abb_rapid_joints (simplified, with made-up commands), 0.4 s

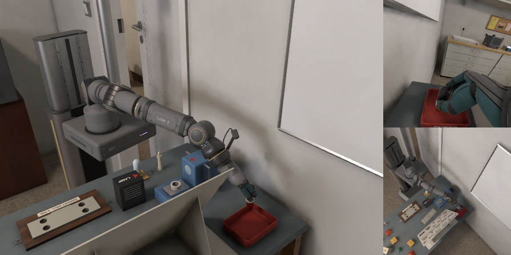R joints -160 -74 -125 45 -68 34 66, 758 36 105, 25 45 -85, 86 -51 -2, 18, tips 13 24 104, 18 55 105, 3 54 105. Torso joints 525. Base. Camera 1150 -589 700, -62 63 -47, 72 69 -3
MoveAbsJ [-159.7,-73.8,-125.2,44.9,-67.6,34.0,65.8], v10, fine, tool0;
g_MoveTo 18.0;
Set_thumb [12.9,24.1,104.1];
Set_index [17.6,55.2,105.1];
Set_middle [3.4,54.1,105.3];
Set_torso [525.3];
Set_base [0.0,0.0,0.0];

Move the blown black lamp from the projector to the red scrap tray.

MoveAbsJ [-160.9,-77.0,-130.5,46.5,-72.6,27.3,72.1], v150, fine, tool0;
g_MoveTo 2.8;
Set_thumb [13.7,37.6,100.1];
Set_index [17.3,46.3,102.3];
Set_middle [4.2,48.8,103.2];
Set_base [0.1,0.0,0.0];
